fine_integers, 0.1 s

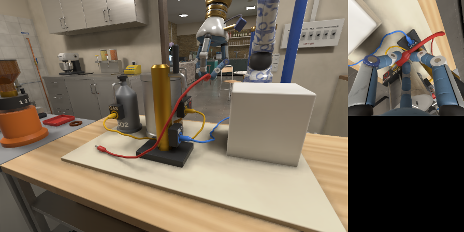R 596 -153 1063, 26 -7 -96, 43 -88 19, 16, tips 0 -18 146, 13 8 145, -12 7 145. Base. Camera 1080 -30 1114, -84 -41 -34, -42 91 -4
59647,-15265,106266,29015,7001,3650,1563,0,-1791,14615,1314,845,14464,-1173,749,14466,0,0,0

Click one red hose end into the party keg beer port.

56499,-16155,105749,27492,10234,3399,55,0,513,13315,407,-758,13636,-61,-1140,13360,5,15,1
